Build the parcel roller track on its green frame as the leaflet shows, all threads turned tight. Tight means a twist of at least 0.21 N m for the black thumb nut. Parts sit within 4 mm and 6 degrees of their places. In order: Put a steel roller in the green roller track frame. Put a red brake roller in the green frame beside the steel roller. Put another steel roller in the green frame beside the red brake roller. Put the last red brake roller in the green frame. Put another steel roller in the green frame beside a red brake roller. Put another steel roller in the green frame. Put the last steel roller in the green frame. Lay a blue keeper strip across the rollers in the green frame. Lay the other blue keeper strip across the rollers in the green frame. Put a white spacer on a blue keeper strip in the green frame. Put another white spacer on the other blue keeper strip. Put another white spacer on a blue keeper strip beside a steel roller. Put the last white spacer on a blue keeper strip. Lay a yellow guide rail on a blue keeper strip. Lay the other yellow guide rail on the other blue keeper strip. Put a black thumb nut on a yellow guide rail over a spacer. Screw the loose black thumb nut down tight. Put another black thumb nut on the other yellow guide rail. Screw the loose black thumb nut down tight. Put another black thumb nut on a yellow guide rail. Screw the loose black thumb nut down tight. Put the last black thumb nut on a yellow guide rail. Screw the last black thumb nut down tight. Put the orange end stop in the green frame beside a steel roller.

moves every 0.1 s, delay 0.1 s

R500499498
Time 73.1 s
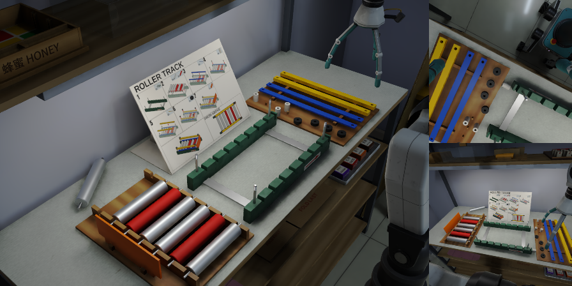C537 R608682575500600500432500426175t500404700i583548700m417548700e696612561

hold
R501499499
R502499501500501501500
R504499502500501502500
R506499504499501502500e511511500
R507499505499502503500e513512499
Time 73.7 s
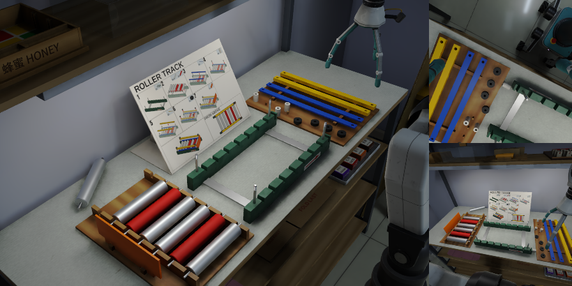C537 R608682576499600499432499427175t500404700i583548700m417548700e697613561

R508500507498502504500e515514498
R510501508498502504500e518518499
R511502509497502505500e519521500
R511503509497502505500e520523500
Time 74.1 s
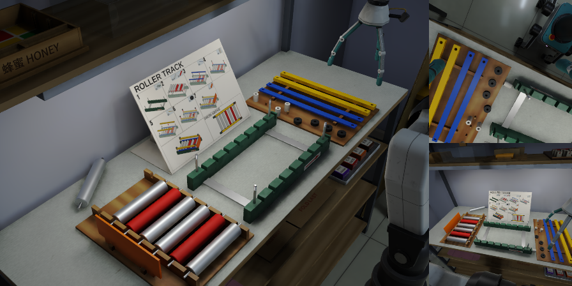C537 R611682578495600497430494428175t500404700i583548700m417548700e701617560

R511505509497502506500e520527501
R511506509496501507500e520531501
R509508509496501508500e519534502
R507510509495500508500e517536504
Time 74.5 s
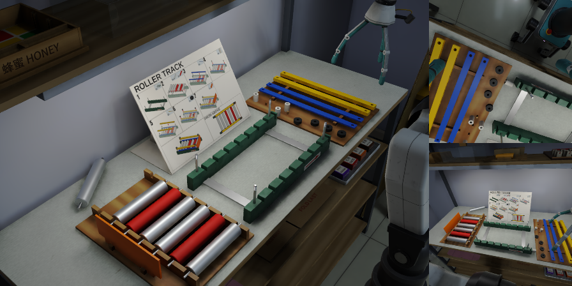C537 R614684581488599494430487430175t500404700i583548700m417548700e708624560

R505512508495499508500
R502514506495498508500
R498515505495497508500e508541509
R494516504495496508500e505543511
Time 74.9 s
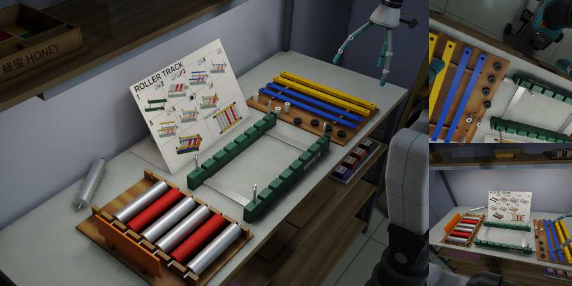C537 R616688584478597488432475431175t500404700i583548700m417548700e713636561

R490517502494494508500e499543514
R485517501495492508500e497541514
R480517499495491508500e491537516
R476516497496490508500e488535517
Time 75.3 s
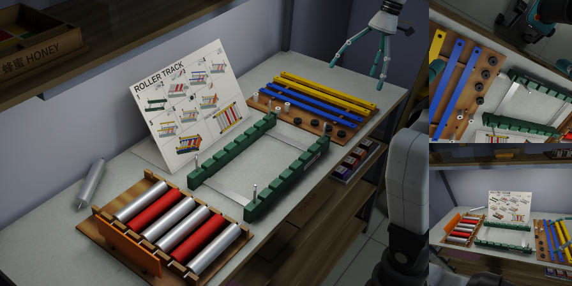C537 R613694585469593480439464429175t500404700i583548700m417548700e713651566

R472515495496489507500e482530518
R469513492498487506500
R466511491499486505500
R464509489500485505500
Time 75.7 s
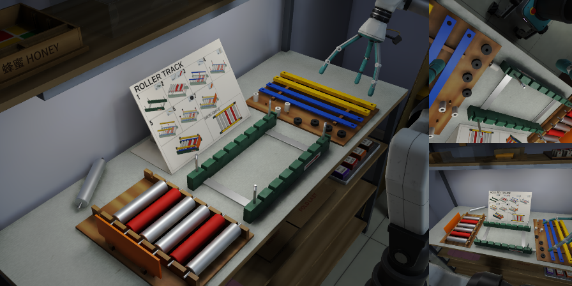C537 R605699584465589472450457425175t500404700i583548700m417548700e707662572

R463507488501485504500e467517522
R463505487502484503500e468498520
R463502487504484501500e467489519
R462500486505482501500e464485519
